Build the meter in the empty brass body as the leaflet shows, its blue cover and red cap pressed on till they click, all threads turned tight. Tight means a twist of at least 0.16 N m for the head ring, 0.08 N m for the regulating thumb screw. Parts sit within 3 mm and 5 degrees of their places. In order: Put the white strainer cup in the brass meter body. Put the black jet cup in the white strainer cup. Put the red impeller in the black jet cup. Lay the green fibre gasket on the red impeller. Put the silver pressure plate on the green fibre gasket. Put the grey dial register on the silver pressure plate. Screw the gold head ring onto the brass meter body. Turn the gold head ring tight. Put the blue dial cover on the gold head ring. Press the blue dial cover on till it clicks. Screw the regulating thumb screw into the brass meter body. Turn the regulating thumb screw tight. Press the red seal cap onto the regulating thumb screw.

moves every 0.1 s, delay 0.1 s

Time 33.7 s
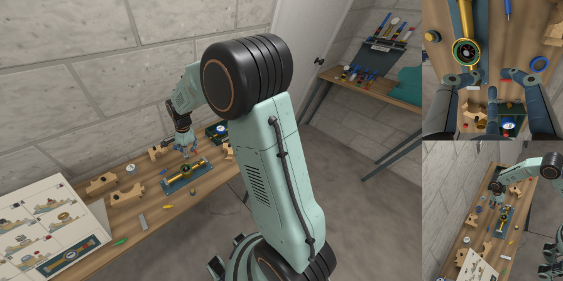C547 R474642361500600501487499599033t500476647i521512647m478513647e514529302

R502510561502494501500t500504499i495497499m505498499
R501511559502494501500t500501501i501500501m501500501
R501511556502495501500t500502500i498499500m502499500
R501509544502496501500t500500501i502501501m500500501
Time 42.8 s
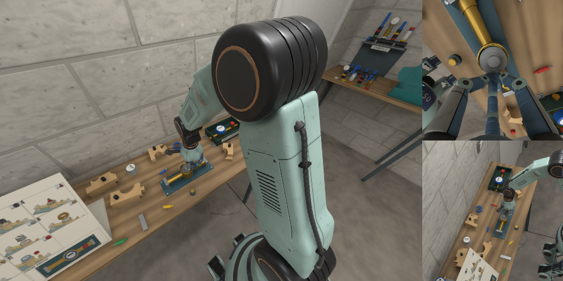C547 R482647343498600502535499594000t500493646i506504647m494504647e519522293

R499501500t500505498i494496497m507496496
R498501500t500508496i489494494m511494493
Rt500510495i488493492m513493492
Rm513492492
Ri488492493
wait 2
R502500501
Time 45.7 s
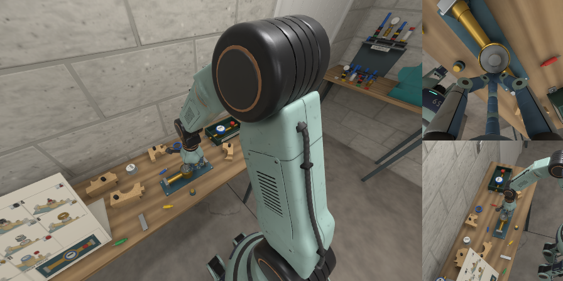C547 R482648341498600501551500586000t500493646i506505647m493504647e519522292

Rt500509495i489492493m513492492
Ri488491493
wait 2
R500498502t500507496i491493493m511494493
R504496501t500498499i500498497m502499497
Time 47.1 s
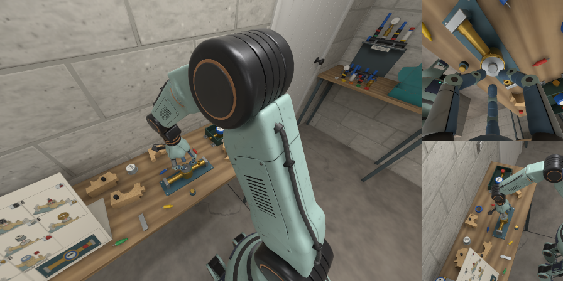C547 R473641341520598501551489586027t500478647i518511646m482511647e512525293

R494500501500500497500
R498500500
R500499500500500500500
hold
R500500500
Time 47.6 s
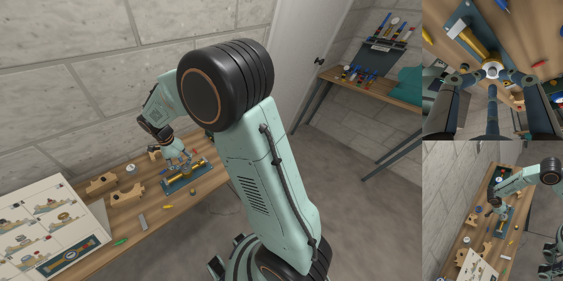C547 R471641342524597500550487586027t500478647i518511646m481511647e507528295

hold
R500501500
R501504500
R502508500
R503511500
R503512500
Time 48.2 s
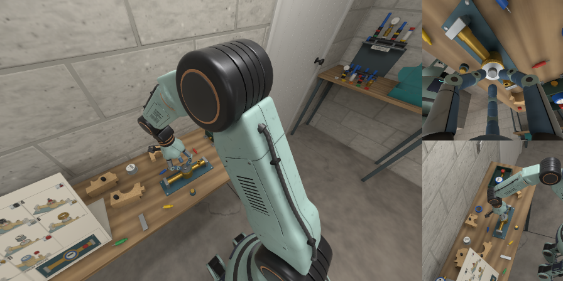C547 R471642341524597500550487586027t500478647i518511646m481511647e507528295

R503511500
R502508500
hold
hold
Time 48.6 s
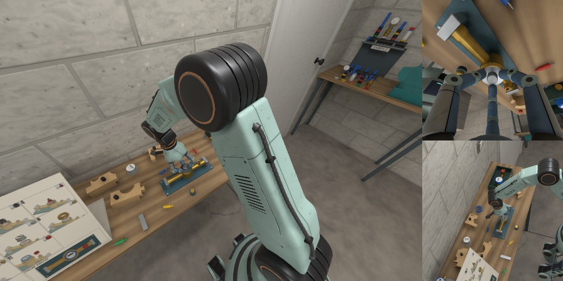C547 R473647342524597500550487586026t500479647i518511646m481511647e506529297

hold
R500501500t500505500i496498500m504497500
hold
R500501500t500505500i496498500m504498500
Rt500499500i496498500m505498500
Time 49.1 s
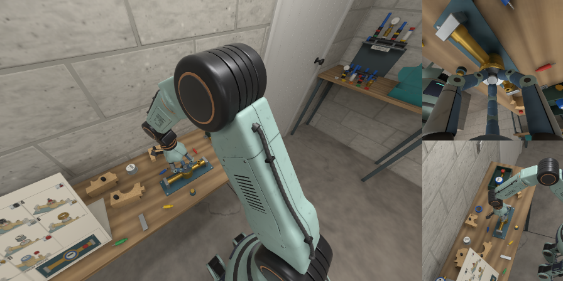C547 R473647342524597500550487586020t500483647i515509646m484509647e506529297

Rt500499500i496498500m501500500
Rt500503499i498499499m503498498
R500500500t500507498i495497497m507496496
R499497500t500510496i491495494m511494494
R498489502i489494494m512493494
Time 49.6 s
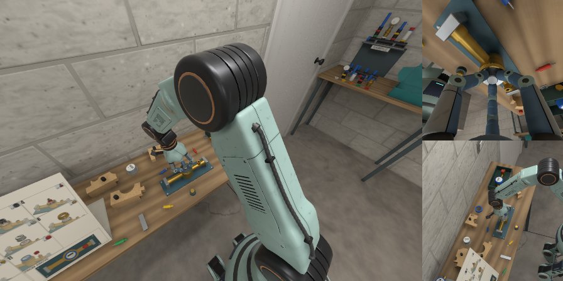C547 R473647342524597500550487586017t500484647i514508646m485509647e506529297

R496482505
R490482517500500502500
R486486529500500504500t500507497i492495496m510495496
R484496536500500506500t500508496i490495495m511494495
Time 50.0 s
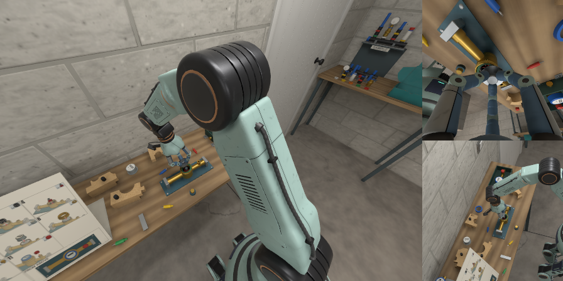C547 R469640347522598500550488586016t500484646i513508646m486508646e507529297

R485506537500500509500m511494494
R487517533500500510500
R490525527500500510500
R494533517500500510500
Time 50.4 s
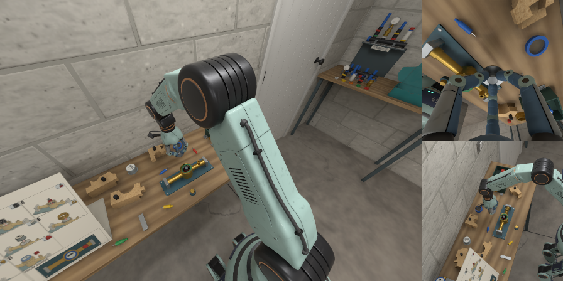C547 R463645361510600500552495586016t500484646i514508646m486509646e505535305

R498536508501500508500
R500530501501500505500
R500520500
R500510500
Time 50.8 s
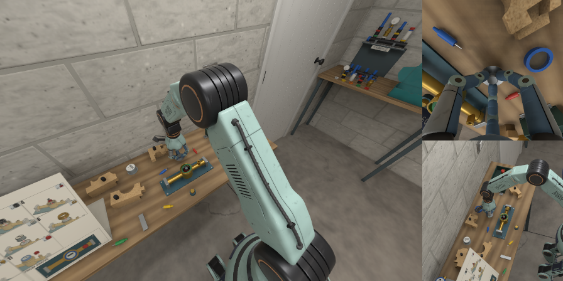C547 R461658365500600500552500586016t500484646i514508646m486509646e504541311

Rt500506498i493497497m508496497
hold
Rm508495496
R500500499i492497496
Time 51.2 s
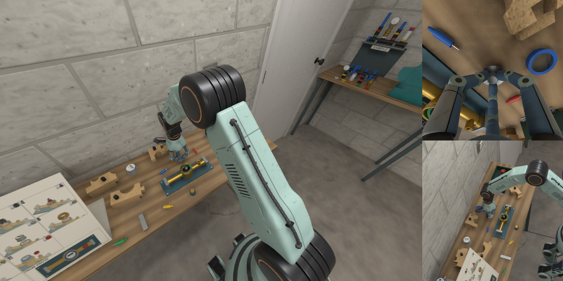C547 R461659365500600500552500586016t500484647i514508646m486509647e503542312

R500503500
R500507500
R500508500
R500507500
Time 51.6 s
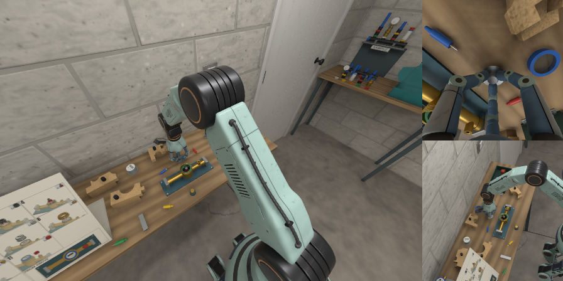C547 R461661365500600500552500586016t500484647i513508646m485509647e503542312

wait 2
R500501500t500505498i493497497m507496497
R500499500t500502499i498499499m502499499
Rt500499500i501501500m499501500
Rt500497500i503502500m497501500
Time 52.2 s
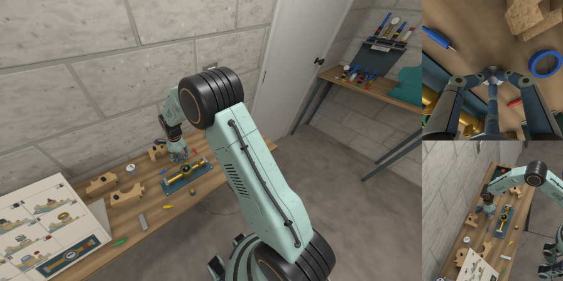C547 R461662365500600500552500586017t500484647i514509646m485509647e502543312

Rt500495500i504502500m496502500
Rt500493500i505503500m495502500
Rt500495500i503501500m497501500
Rt500498500
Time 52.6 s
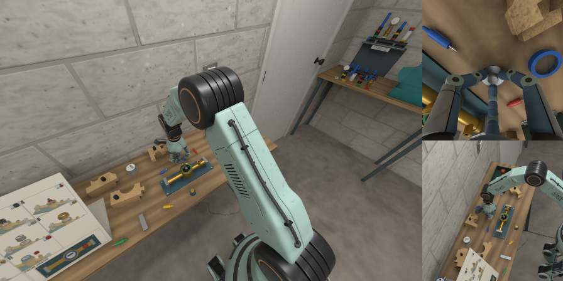C547 R461662365500600500552500586026t500479647i518511646m481511647e502543312

R500497500i501500500
R500486500
R501473499
R504462495
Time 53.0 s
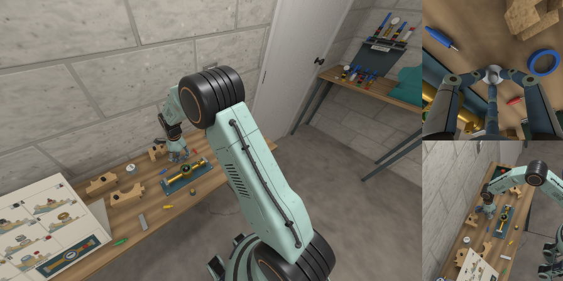C547 R461659365500600500552500586030t500477647i520512646m480511647e503542311

R508457489
R517465477
R525480466
R529491462
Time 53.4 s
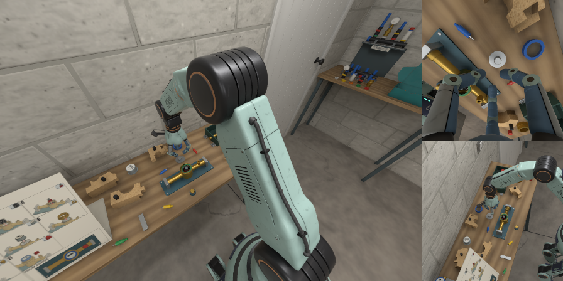C547 R465643359500600500552500586030t500477647i520512646m480511647e510531303

R530498462
R524501469
R515502479
R508502490
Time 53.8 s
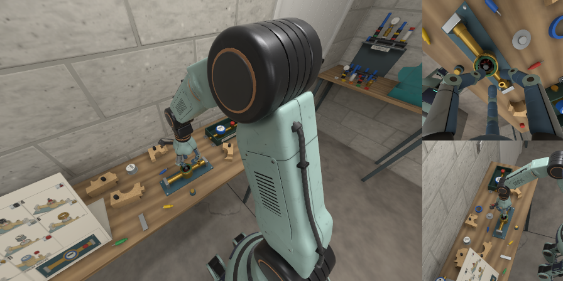C547 R477641344499600501552500586030t500477647i520512646m480511647e518522292

hold
R500500500
hold
hold
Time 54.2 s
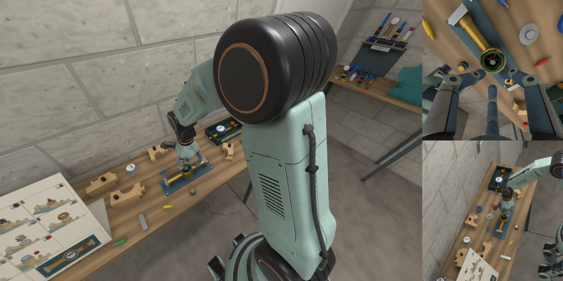C547 R479641341500600500552500586030t500477647i520512646m480511647e520521290

hold
R498505502500500503500
R496509503500500505500
R496512502500500506500
R496511501500500505500
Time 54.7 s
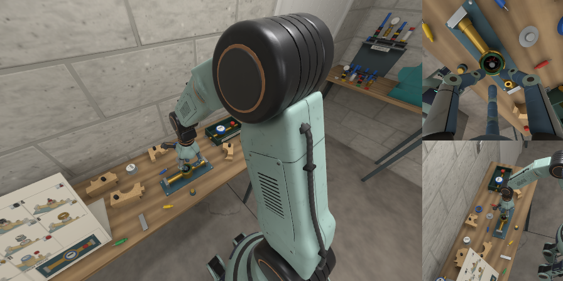C547 R478643342496600500552502586030t500477647i520512646m480511647e519521291

R496507500
R496503500
R496502500
R496501500
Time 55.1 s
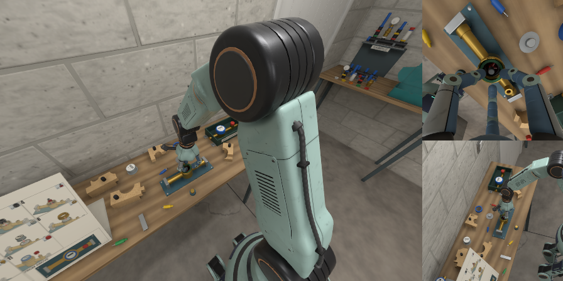C547 R476647342492600500552504586030t500477647i520512646m480511647e518522293

R496500499
R496499499
hold
Rm503498499
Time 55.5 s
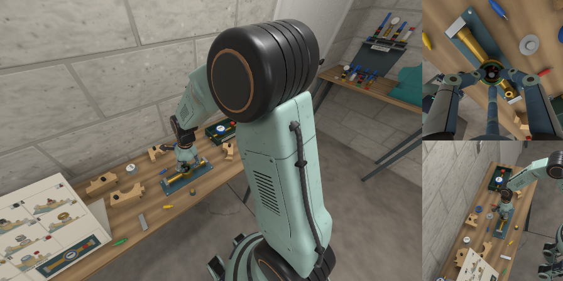C547 R475647342492600500552504586032t500477647i520512646m478513648e517523293

Rm504497498
hold
Rm505496498
hold
Rm506496497
R500498500500500502500m507495497
R500496500500500503500
R499496500499500504500m504497498
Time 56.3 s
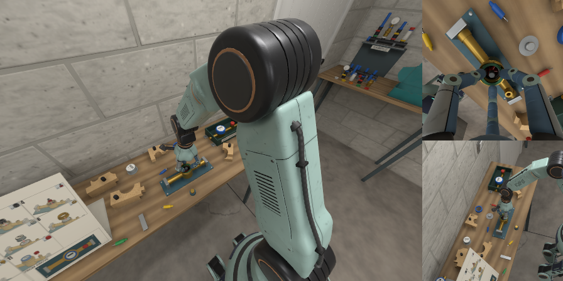C547 R475646342490599500552505586028t500477647i520512646m482510645e518522293

R497499500499500505500m499500501
R498502500m497502501
R499504500m497502501
R498505500
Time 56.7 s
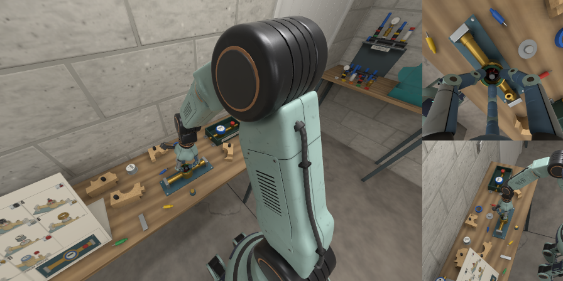C547 R474646342485599499551508586029t500477647i520512646m481510646e519522293

R498506500
R499507500m499501501
R500507500500500501500m497502502
Rm495503504
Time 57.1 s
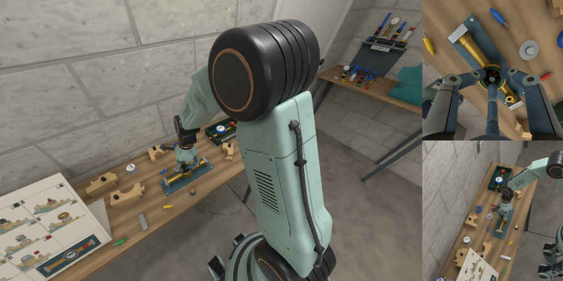C547 R473648342485599499551508586026t500477647i520512646m485509644e518523294

R500504500m493505504
Rm491506505
Ri501500501m490507505
Rt500498500m489508505
Rm488508505
R500503500t500498501m487509506
R501496500500499499500t500498501i502501501m486510506
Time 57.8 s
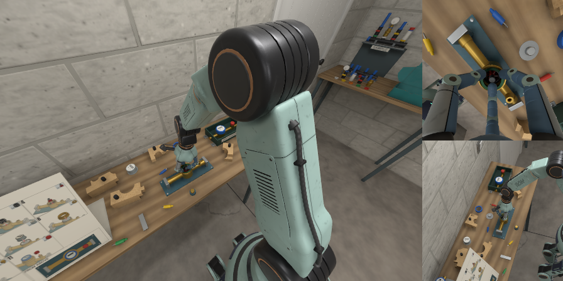C547 R473648342485599499551508585025t500477646i519511646m485508644e518523294

R504489500500499498500m485510506
R513489501500498495500t500499500m485510504
R522494501501496492500t500501500i500500499
R521498500501496491500m503498498
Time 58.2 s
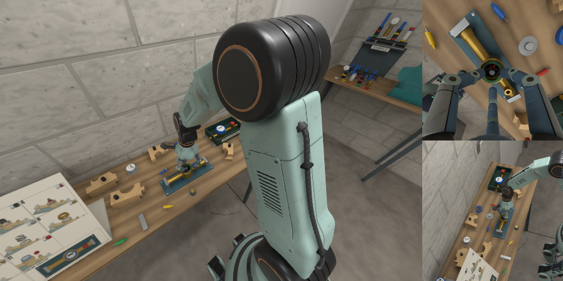C547 R477644342490600499549505587038t500476647i521512647m471517650e519522292

R515500500501497492500m509494497
R508501500500498494500m509494497
hold
hold
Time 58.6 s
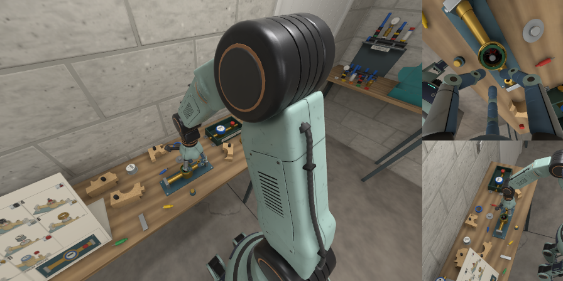C547 R483644342500600500546500589032t500477647i520512646m478513647e520521291

hold
R493500507t500503499i498499499m504498498
R485500516t500510496i489494495m512493494
R473500527500499500500t500504498i496498499m505497498
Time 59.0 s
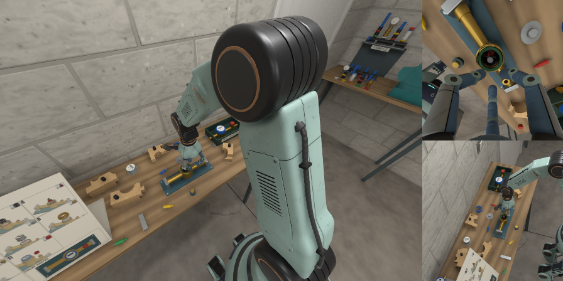C547 R481644344500600500546500589027t500479646i519511646m481511646e519522293

R465500535500498500500t500509496i489494495m512493495
R462504538500498500500t500495502i504502503m495503503
R465508535501498501500i505503503
R474512526501498501500
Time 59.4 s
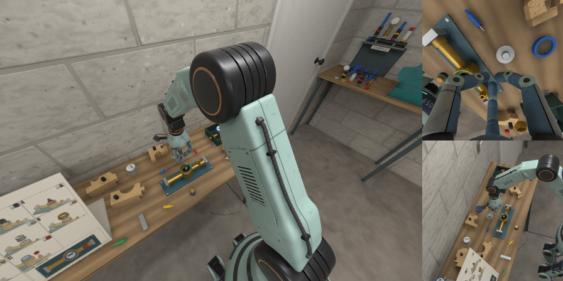C547 R466645359501600499544500590015t500483645i513508644m488507644e511530302

R485515515
R496514507
R503511502
hold
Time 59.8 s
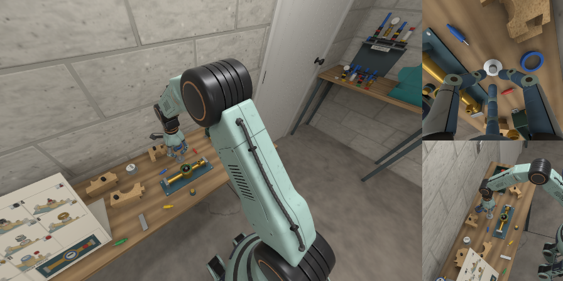C547 R461651365500600500542500591026t500479646i518510646m482510646e505538309

hold
R500500500
R500501500
hold
hold
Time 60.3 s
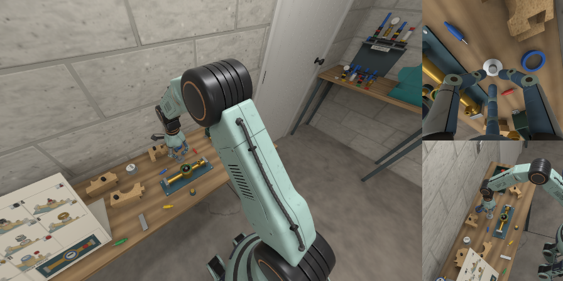C547 R461652365500600500542500591026t500479646i518510646m482510646e505538309

R500505500
R501511501
R501518501
R500521500
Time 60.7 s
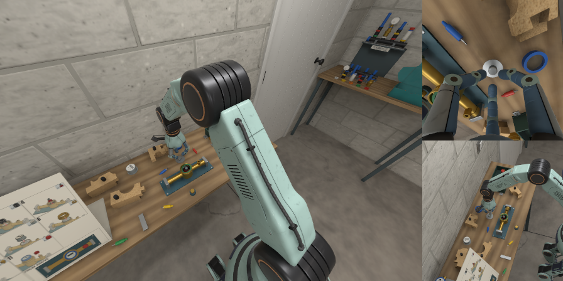C547 R462655365500600500542500591026t500479646i518510646m482510646e504540311

R500518500
R500511500
R500506500
R500504500
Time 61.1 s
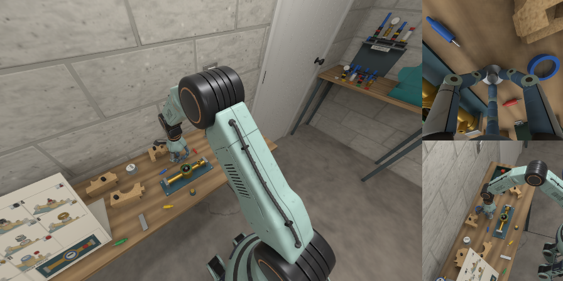C547 R462662365500600500542500591026t500479646i518510646m482510646e503543312

hold
hold
R500500500t500504500i496498500m503498500
R500499500
Rt500504500i496498500m503498500
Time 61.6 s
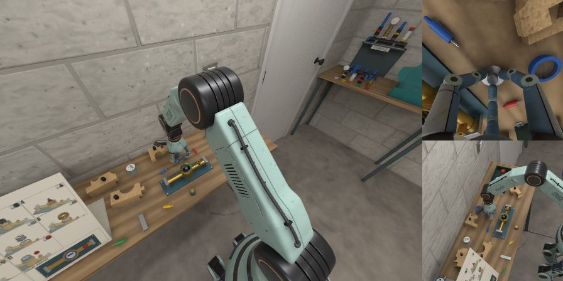C547 R462662365500600500542500591025t500480646i518510646m482510646e502543313

Rt500504500i496498500m504498500
Rt500499500i500499500m504498500
Rt500501499i497498498m502499499
R500499500t500505497i493496496m506497496
R500496500t500507497i492496496m506496496
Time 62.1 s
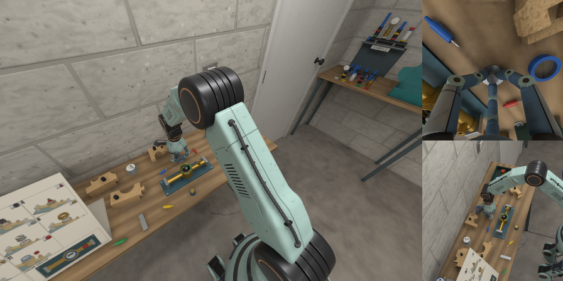C547 R462662365500600500542500591019t500482646i515508647m486508647e503543313

R500486499500499500500t500506498
R502474496
R508461485500499500500
R514457472500499500500t500506497i492495496m507496496
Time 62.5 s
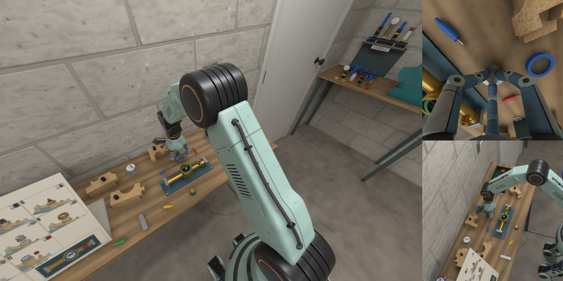C547 R462656364500600500542500591017t500483646i514508646m486508646e504540310

R521468460500498500500t500507497i491494496m508495496
R525485454t500508497i490494495m509495496
R521495461499498499500
R514500473499498499500
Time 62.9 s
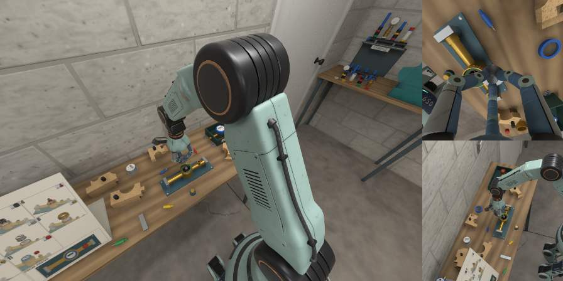C547 R470643349500600501540499592016t500484646i513508646m486508646e514525296

R507505487m509494495
R502507496
hold
hold
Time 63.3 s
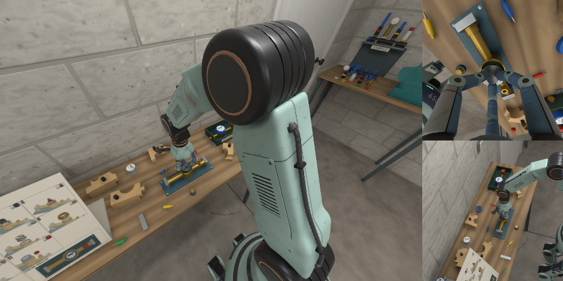C547 R474644341500600500538500592016t500484646i513508646m486508646e516523292

hold
R500505501t500505497i494495497m506497497
R501509501
R501511501
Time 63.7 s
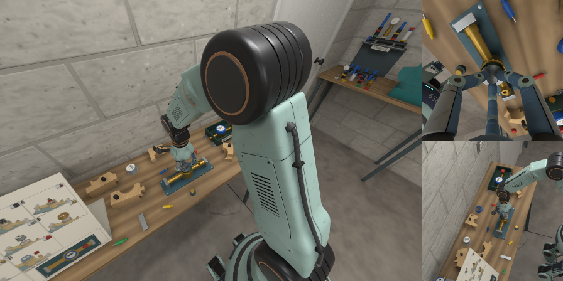C547 R474645341500600500538500592016t500484646i513508646m486508646e515523293

R500511500
R500511500t500508497i491496496m504498499
R500511500t500509496i490496495
R501511500i489496494m507496498
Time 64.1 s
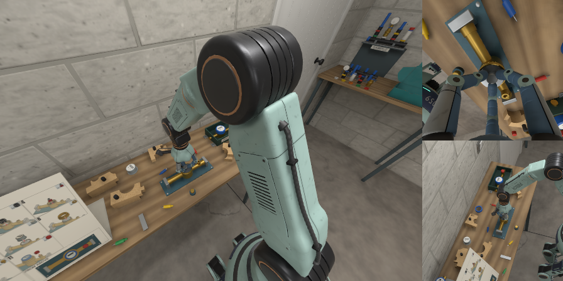C547 R474648342500600501538499592015t500482646i515506646m489506643e514524295

hold
R502507500
R502504500m506496499
hold
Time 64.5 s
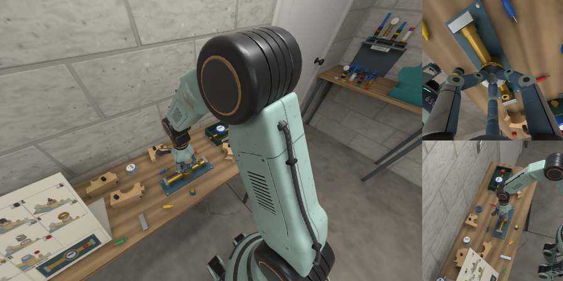C547 R474648342500600500538500592015t500482646i515507646m490507643e514524295

hold
R502507500
R502511500
R502514500
R502516500
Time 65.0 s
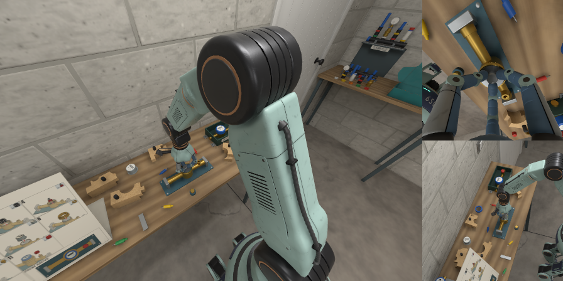C547 R474648342500600500538500592015t500482646i516507646m490507643e514524295

hold
R502515500
R502510500
R502505500
R502504500
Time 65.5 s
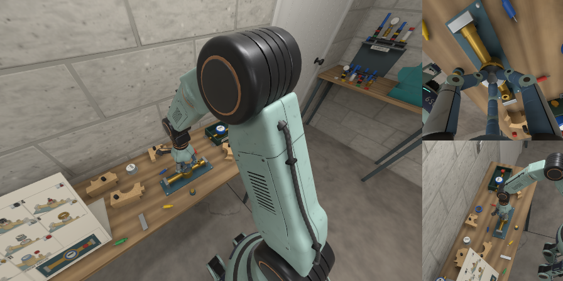C547 R474648342500600500538500592015t500482646i516507645m490507642e514524295

hold
hold
R501501500t500505499i494498498m503498500
R501498499t500500499i499500500m501500500
Rt500498500i502501500m498501500
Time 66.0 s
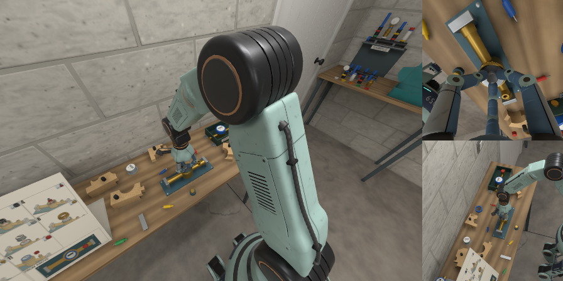C547 R474648342500600500538500592016t500482646i516507646m490507643e515524294

R501500500t500497499i502501499m498501499
Rt500498500
hold
Ri501501500m498501501
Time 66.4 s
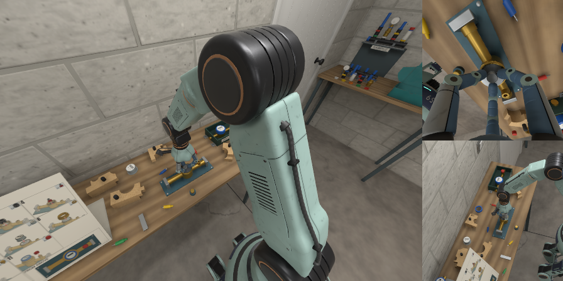C547 R474647341500600500538500592021t500479646i518508645m488508643e515524294

Rm497501501
Rt500497500i503503501m494503502
Rm493503503
R500500500m493504503
Rm493504503
Rm492504503
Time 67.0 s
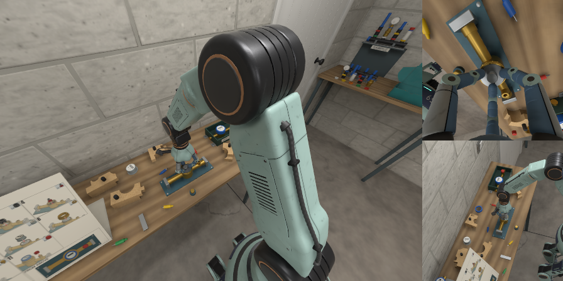C547 R474647342500600500538500592028t500476646i521511646m485509644e515524294

Rm492504503
Rm492504503
Rm492504503
Rm492504503
Rm492505503
hold
R501500500m492505504
R501498500
R500494500500497500500
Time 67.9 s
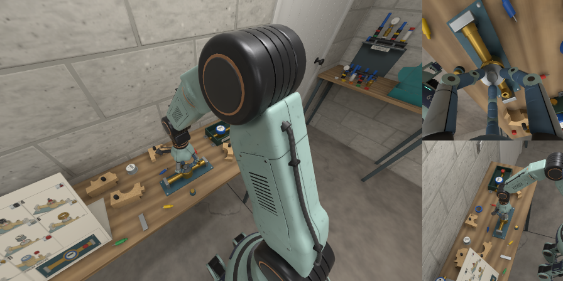C547 R474646342501600500538500592031t500475646i521511646m481511645e515524294

R500491501500492499500m497502501
R500490505500478495500i500501500m503498499
R500493508501464492500
R500497510502457491500m503498499
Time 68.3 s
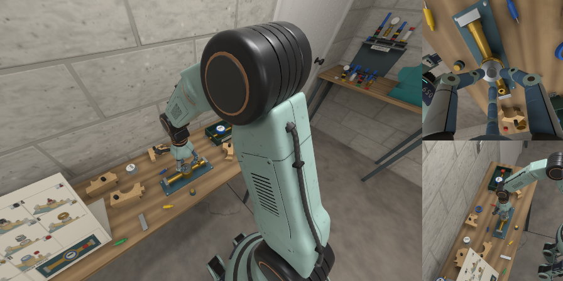C547 R474643343505600501515498599034t500475646i521511646m476514647e515524293

R501500510503455491500
R502501510505455491500
R501501508507456493500
R501501505506463495500
